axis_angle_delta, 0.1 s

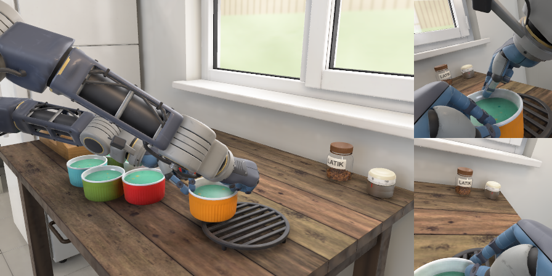R 294 -788 844, 60 10 -80, 22 -98 4, 0, tips 12 33 104, 14 43 105, 5 38 53, -8 36 47. L 275 -687 845, -47 -51 -72, -49 83 -27, 0, tips 13 -35 104, 14 -45 105, 6 -37 53, -9 -35 47. Camera -393 -784 1159, 95 8 -29, 9 -100 0

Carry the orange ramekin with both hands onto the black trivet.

right position: -0.1 -0.1 -0.9; rotation: -0.22 0.26 0.94 0.1; gripper: 0.0; thumb: 0.5 3.2 -1.9; index: 0.7 -3.2 -2.2; middle: 0.0 -0.1 0.1; ring: 0.0 0.0 0.0
left position: 0.0 0.0 -1.0; rotation: 0.26 0.03 -0.97 0.5; gripper: 0.0; thumb: 0.7 -3.1 -1.9; index: 0.7 3.1 -2.2; middle: 0.0 0.0 -0.1; ring: 0.0 0.0 0.0
